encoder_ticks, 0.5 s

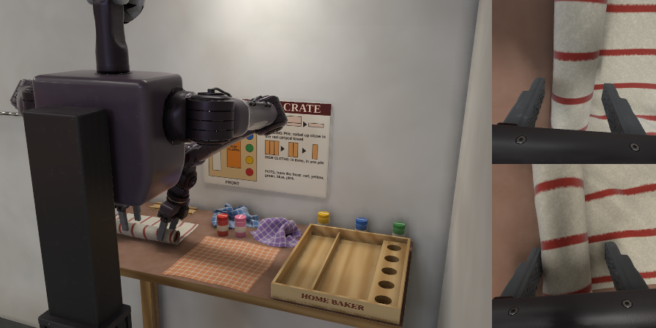R joints 84 8 -119 93 -41 -6 82, 391 96 31, 0 34 -94, 100 -1 0, 63. L joints 89 55 -120 119 -58 -21 59, 380 221 50, 11 0 -99, 99 -1 11, 60. Torso joints 830. Base. Camera -828 -661 672, 89 35 -28, 37 -93 0
3002,2141,699,3105,1582,1985,2987,63,3056,2673,678,3400,1384,1806,2714,60,830,0,0,2048

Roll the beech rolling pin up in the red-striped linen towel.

3001,2141,699,3105,1582,1986,2986,63,2984,2769,607,3501,1655,1508,2540,60,830,0,0,2048
